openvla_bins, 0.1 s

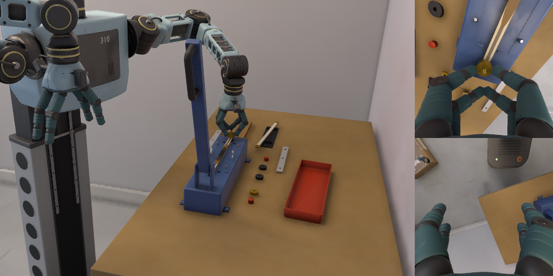R -279 -25 915, -3 92 38, 57 -30 77, 112, tips 19 -66 131, 19 66 131, -19 66 131, -19 -66 131. L 77 -27 1490, -4 88 46, -99 2 -12, 18, tips 19 17 130, 19 -17 131, -19 -5 126, -19 6 126. Base. Camera 640, 3 -92 -38

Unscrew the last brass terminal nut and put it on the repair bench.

128 128 128 128 128 128 255 128 128 128 128 128 128 128 128 128 128 128 128 125 128 127 129 88 111 8 128 128 128 128 128 128 128 128 128 128 128 128 128 128 128
